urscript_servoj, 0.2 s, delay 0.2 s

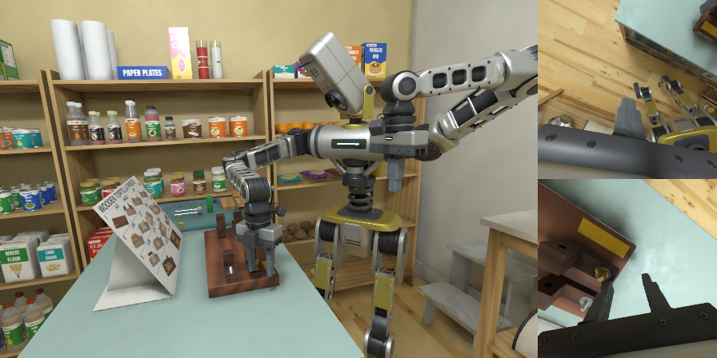R joints 77 21 -85 76 -101 87 -129, 509 -85 69, 0 0 -100, -7 100 1, 45. L joints 141 45 -125 112 -57 83 26, 380 201 287, 0 0 -100, -48 -88 0, 0. Torso joints 462. Base. Camera 1028 321 439, -80 -57 -20, -57 82 -4
servoj([1.3511, 0.3670, -1.4874, 1.3285, -1.7648, 1.5229, -2.2572]) # right
rq_move(150) # right
servoj([2.4632, 0.7911, -2.1812, 1.9623, -0.9955, 1.4504, 0.4485]) # left
rq_move(255) # left
set_torso([0.462])
set_base([0.000, 0.000, 0.0000])

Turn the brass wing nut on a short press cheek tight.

servoj([1.3421, 0.4665, -1.4886, 1.4561, -1.7702, 1.5221, -2.2294]) # right
rq_move(149) # right
servoj([2.4641, 0.7916, -2.1808, 1.9636, -0.9951, 1.4505, 0.4494]) # left
set_base([0.000, 0.000, -0.0001])
